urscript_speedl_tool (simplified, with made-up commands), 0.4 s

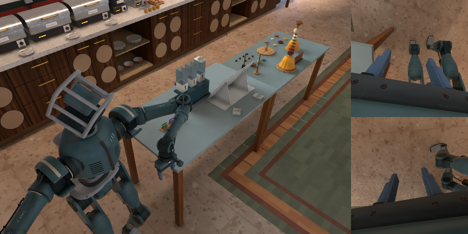R -311 1182 418, 1 100 -1, -80 1 59, 48. L -72 1129 857, -1 100 0, -73 0 -69, 73. Base. Camera 1362, -2 66 75, 100 2 0

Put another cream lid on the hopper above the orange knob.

right: speedl(in_tool([0.000, 0.000, 0.000, 0.00, 0.00, 0.00]), a=5)
right: rq_move(145)
left: speedl(in_tool([0.000, 0.000, 0.000, 0.00, 0.00, 0.00]), a=5)
left: rq_move(85)
set_base([0.152, 0.009, 0.199])
